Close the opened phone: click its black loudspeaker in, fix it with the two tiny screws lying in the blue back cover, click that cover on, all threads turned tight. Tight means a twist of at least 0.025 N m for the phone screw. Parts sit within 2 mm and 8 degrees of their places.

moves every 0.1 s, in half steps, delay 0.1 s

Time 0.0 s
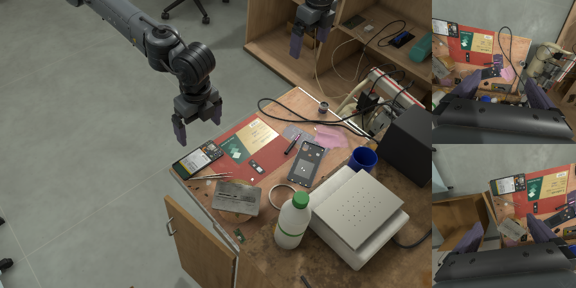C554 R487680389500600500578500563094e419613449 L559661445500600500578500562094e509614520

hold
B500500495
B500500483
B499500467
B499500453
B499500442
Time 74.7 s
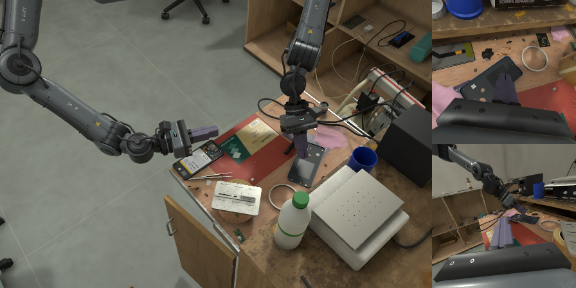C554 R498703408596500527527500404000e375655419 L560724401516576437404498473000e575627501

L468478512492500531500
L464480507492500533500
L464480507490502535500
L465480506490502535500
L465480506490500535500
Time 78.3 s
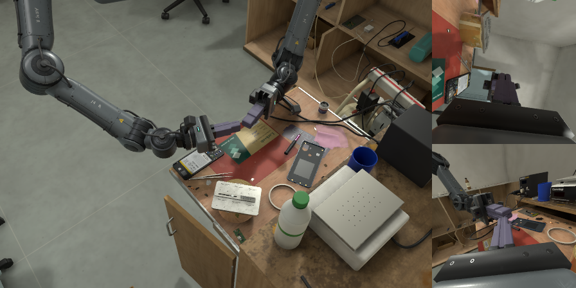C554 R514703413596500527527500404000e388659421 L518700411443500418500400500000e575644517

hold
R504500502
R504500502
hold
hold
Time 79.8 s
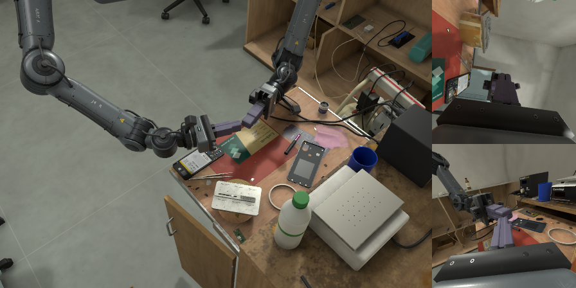C554 R514703413596500527527500404000e388659421 L518700411443500418500400500000e575644517

hold
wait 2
R502500499
R504500499
R504500502
R504500502
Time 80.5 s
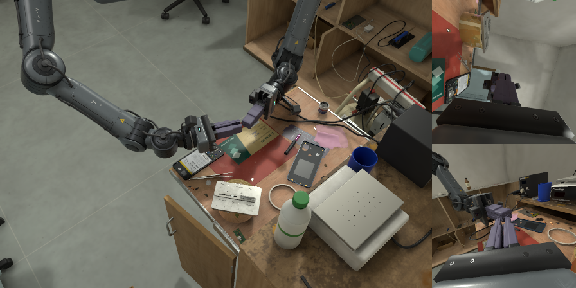C554 R515703413596500527527500404008e388659421 L518700411443500418500400500000e575644517

hold
hold
R500502500
hold
hold
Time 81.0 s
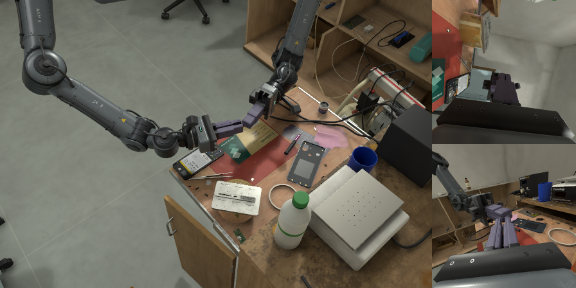C554 R515703413596500527527500404008e389659421 L518700411443500418500400500000e575644517

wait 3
R500500503500498500500
hold
R500500500
hold
hold
R500500500500502500500
hold
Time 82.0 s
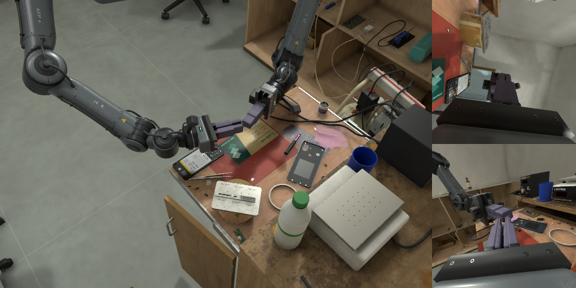C554 R515703413596500528528500404008e389659421 L518700411443500418500400500000e575644517

R500500500502502499500
hold
hold
hold
R502498499498500501500
R500500500498498504500
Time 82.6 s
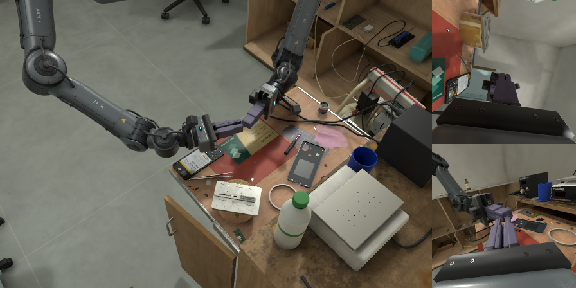C554 R515703414596499527527500404008e389660422 L518700411443500418500400500000e575644517

hold
hold
R500500500
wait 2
R500500500500500497500
hold
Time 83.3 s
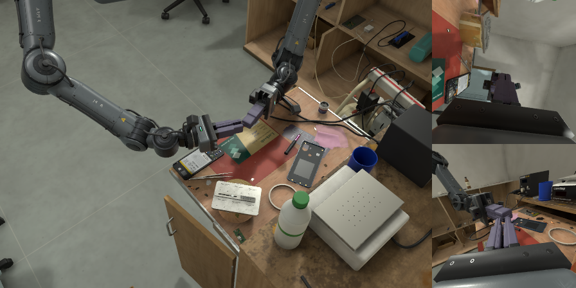C554 R515703413596501527527500404008e389658421 L518700411443500418500400500000e575644517

hold
hold
R502500499502500499503
R500500500502500499503
R500500500500500500503
